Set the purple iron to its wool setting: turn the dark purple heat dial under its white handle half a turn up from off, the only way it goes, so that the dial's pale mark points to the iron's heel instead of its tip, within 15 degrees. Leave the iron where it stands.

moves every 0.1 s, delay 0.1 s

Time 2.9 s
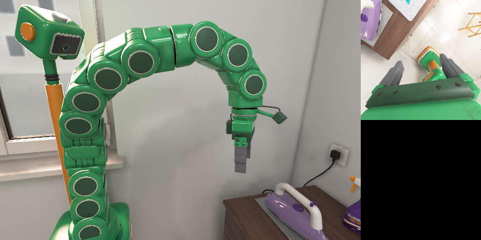C517 R545575374503600491457493410094e475498371

hold
R506505502501502499500
R516515506503506497500
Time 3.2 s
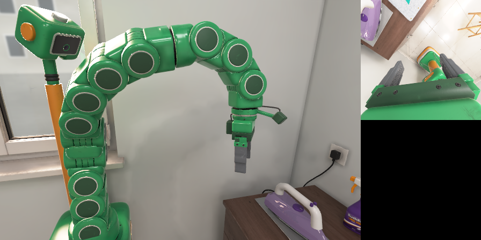C517 R545575374504600491456493410094e475498371

R525525510505510495500
R533532513507513493500
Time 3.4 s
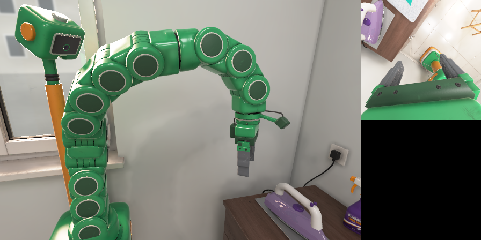C517 R549580375505600493451497413094e478500370

R538536516508515492500
R540538516509515492500
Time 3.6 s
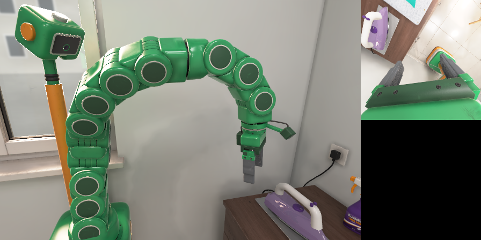C517 R557587378510599498442504419094e483503370

R539538515509515492500
R538537515508515491500
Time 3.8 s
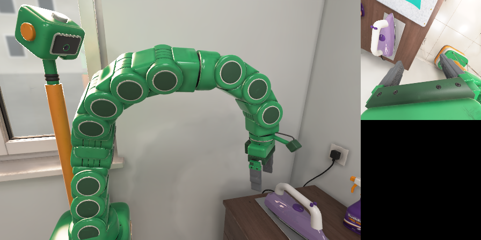C517 R566595381515599503434512426094e489508370

R539538516508515491500
R539537516509515491500
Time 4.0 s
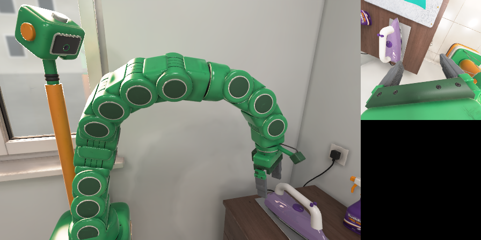C517 R574603385521598506427520435094e495512370

R540536515509516491500
R540537515509516491500
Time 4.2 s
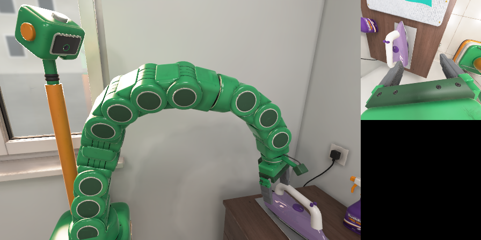C517 R583611388527596509421528445094e501517371

R540537514508515491500
R539536514508515491500
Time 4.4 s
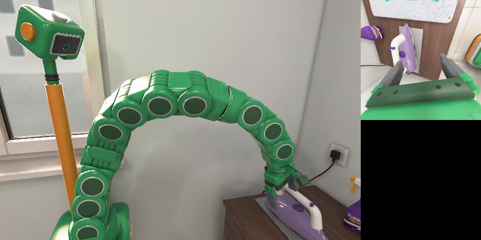C517 R591620390534594511417535457094e508523373

R532533513507513492500
R524524510506510494500
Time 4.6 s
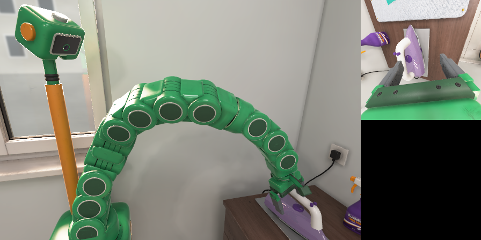C517 R600627393540591512415542468094e514529375

R514513505504506496500
R505506502
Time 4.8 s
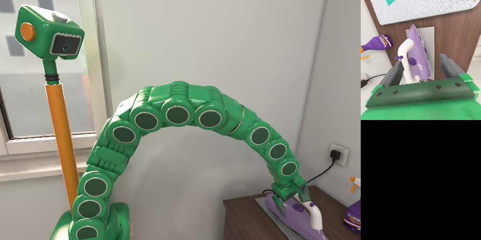C517 R604632395544589512414545475094e518533377

hold
hold
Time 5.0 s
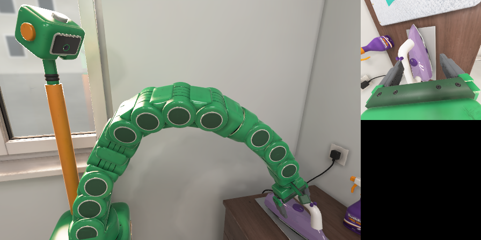C517 R605632395545588513415547476094e519534377

hold
R507496508499499502492
R515493516498498505500
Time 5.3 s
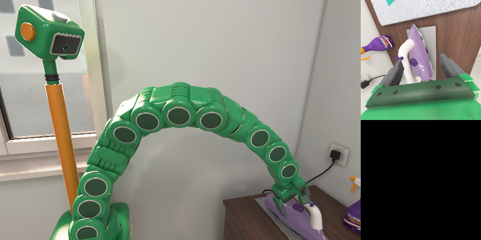C517 R605632395545588513415547476094e519534377

R521492523496497508500e526502535
R525489526495496510500e532503545
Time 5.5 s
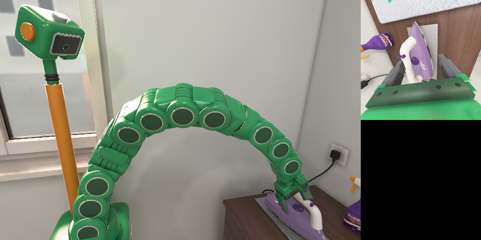C517 R608631398541590512413543474086e523535381

R523492528495495511500e534509544
R520495525495495510500e532514536
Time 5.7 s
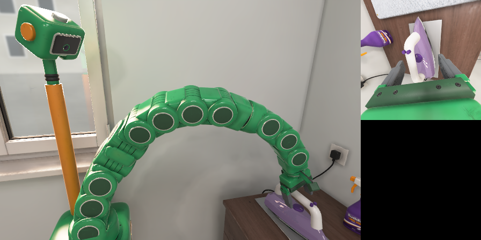C517 R613629403533594510411535470086e530535390

R516509531495493515500e540529535
R514521541494490519500e549543536
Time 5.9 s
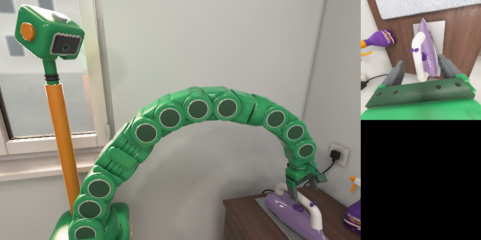C517 R617623402532594507410533470086e532533395

R510519537495490518500e545544530
R507514518495493515500
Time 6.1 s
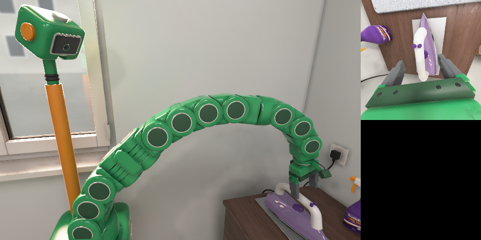C517 R621626410520598506409521464086e542541402

R504514506495494513500
R502518502496496509486
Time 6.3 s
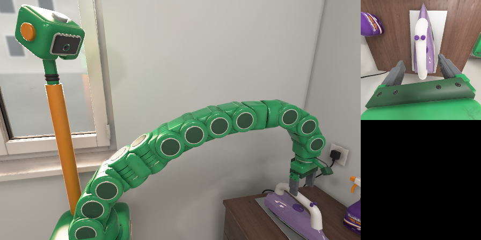C517 R622629414508600503410509458086e550549407

R500527501
R500532499499500501484
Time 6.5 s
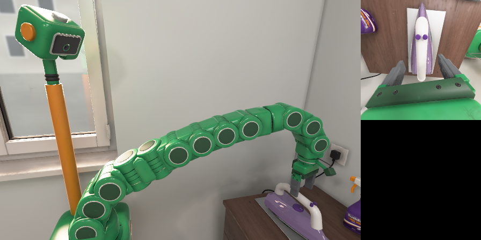C517 R623633415501600500411501455078e555557409

R500532498500500500500
R500527499500500499490
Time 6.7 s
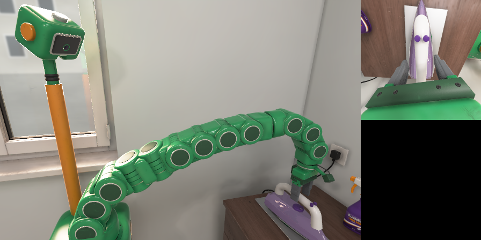C517 R623640415500600500411499455062e556560409

R500520499
R499513499500500500497
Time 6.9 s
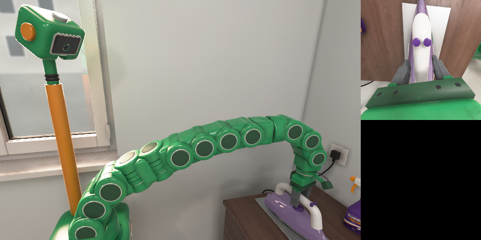C517 R623646415500600500411500455052e557562409

R500507499
R501504500
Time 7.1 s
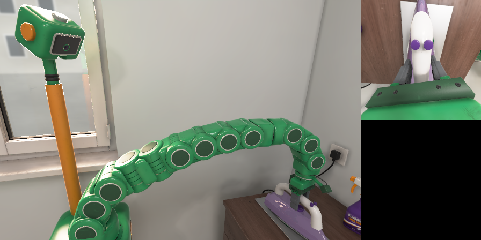C517 R623650415500600500411500455049e557564409

hold
hold
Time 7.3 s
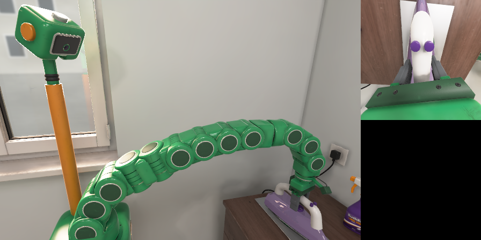C517 R623651415500600500411500455049e557564409

hold
R500499500500500500488
hold
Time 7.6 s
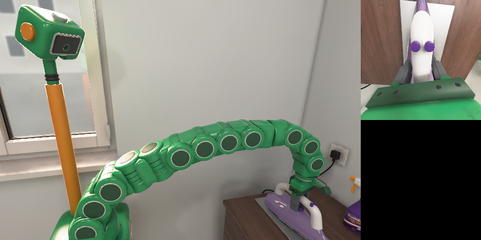C517 R623651415500600500411500455049e557564409

hold
hold
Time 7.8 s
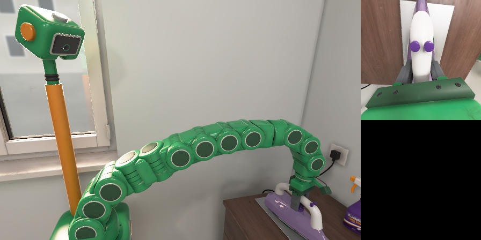C517 R623650415500600500411500455039e557564409

R500500500500510500500
R500500500500530500500
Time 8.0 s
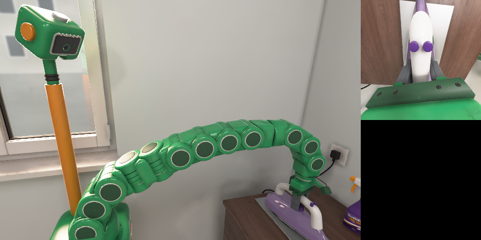C517 R623650415500600500411500455040e557564409

R500500500500536500500
R500500500500521500500
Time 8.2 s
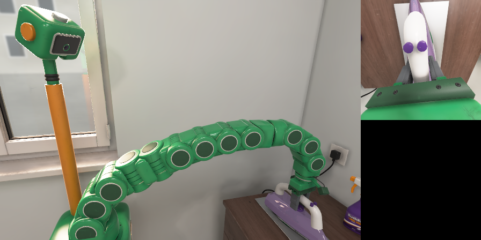C517 R623650415500600500403500474040e557565409

R500500500500506500509
hold
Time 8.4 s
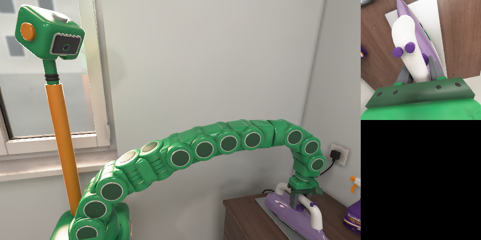C517 R623650415500600500400500492040e557565409

hold
hold
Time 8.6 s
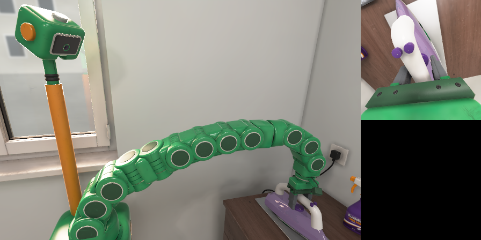C517 R623651415500600500400500492049e557565409

R499500500500490500500
R499500500500469500500
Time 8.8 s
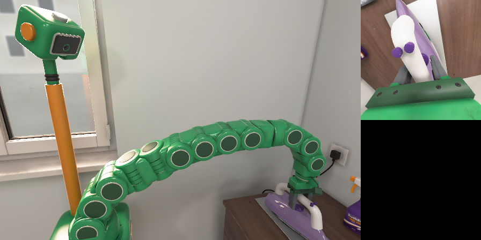C517 R623651415500600500400500492049e557565410

R500500500500464500500
R501499500500480500500
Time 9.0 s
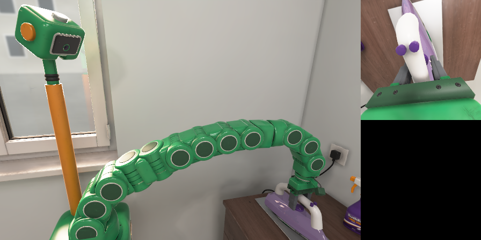C517 R623651415500600500404500471049e557564409

R500499500500494500500
hold
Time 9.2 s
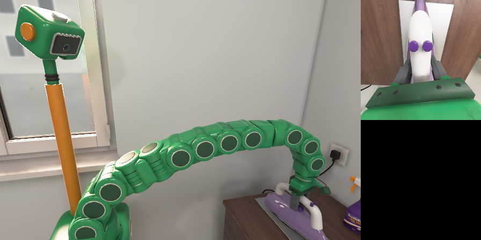C517 R623651415500600500411500455049e557565409

hold
R500500500500500500488
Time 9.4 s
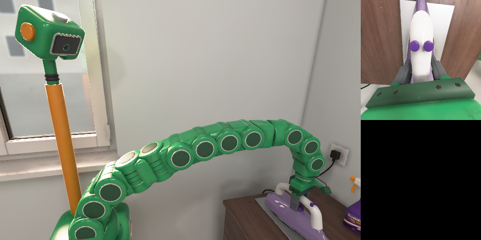C517 R623651415500600500411500454049e557564409

hold
hold
